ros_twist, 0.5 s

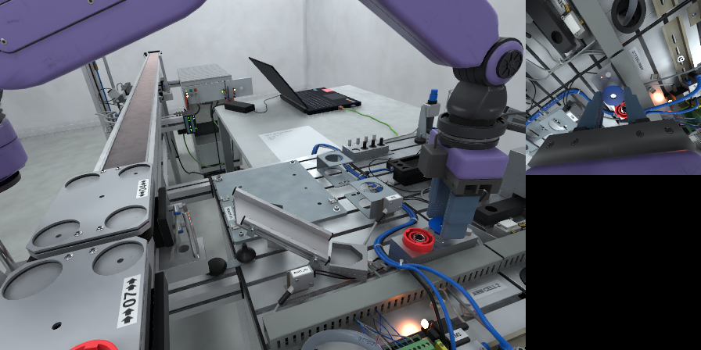R 642 -67 65, 0 0 -100, -37 -93 0, 38. Camera 311 -328 348, 22 85 -48, 95 -29 -8

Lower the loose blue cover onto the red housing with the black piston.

twist: {linear: {x: -0.039, y: 0.001, z: 0.024}, angular: {x: 0.00, y: -0.01, z: -0.70}}
gripper: {position: 0.028}
